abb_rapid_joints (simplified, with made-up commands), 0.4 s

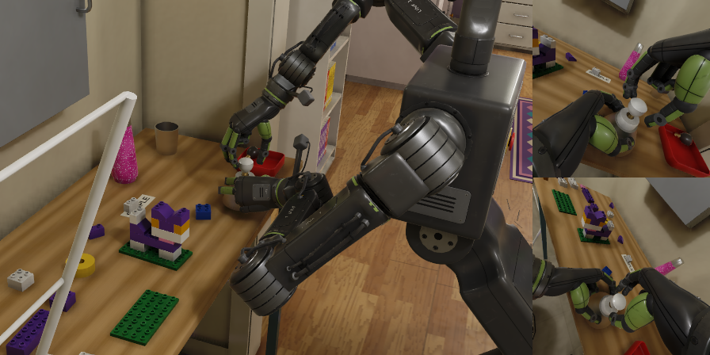R joints 120 34 -135 119 64 -27 58, 444 -77 103, -1 1 -100, 73 68 0, 41, tips 15 19 124, 24 75 126, 6 75 126, -10 40 66, -21 39 59. L joints 40 21 -85 115 -23 -76 149, 441 -72 41, 47 -74 -48, -84 -54 0, 55, tips 15 -15 124, 24 -82 125, 7 -89 125, -10 -43 56, -22 -41 51. Torso joints 338. Base. Camera -83 1178 771, 32 -83 -46, -92 -39 7
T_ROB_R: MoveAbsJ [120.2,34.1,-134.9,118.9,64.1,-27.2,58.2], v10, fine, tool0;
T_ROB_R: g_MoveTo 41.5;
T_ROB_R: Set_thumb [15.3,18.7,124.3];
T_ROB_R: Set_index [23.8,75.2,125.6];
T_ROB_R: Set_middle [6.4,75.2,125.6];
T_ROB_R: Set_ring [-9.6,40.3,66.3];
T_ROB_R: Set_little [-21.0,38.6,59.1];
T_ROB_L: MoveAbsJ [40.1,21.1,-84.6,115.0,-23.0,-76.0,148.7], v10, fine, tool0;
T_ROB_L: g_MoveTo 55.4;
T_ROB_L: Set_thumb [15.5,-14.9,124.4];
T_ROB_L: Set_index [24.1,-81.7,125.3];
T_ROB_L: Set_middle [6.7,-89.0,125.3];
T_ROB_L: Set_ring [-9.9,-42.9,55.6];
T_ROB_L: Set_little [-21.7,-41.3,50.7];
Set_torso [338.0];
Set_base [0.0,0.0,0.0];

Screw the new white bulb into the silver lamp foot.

T_ROB_R: MoveAbsJ [122.7,32.8,-140.0,113.6,98.7,-15.0,11.3], v60, fine, tool0;
T_ROB_R: g_MoveTo 41.3;
T_ROB_R: Set_thumb [15.4,18.0,124.3];
T_ROB_R: Set_index [23.8,75.0,125.5];
T_ROB_R: Set_middle [6.3,75.4,125.6];
T_ROB_R: Set_ring [-9.7,40.1,66.2];
T_ROB_R: Set_little [-20.7,38.6,59.1];
T_ROB_L: MoveAbsJ [40.1,20.9,-84.7,114.8,-23.1,-76.0,148.6], v10, fine, tool0;
T_ROB_L: g_MoveTo 40.8;
T_ROB_L: Set_thumb [17.0,-50.9,114.4];
T_ROB_L: Set_index [22.1,-61.1,122.1];
T_ROB_L: Set_middle [5.5,-70.7,122.2];
T_ROB_L: Set_ring [-10.1,-42.7,55.6];
T_ROB_L: Set_little [-21.3,-41.3,50.8];
Set_base [0.0,-0.1,0.0];
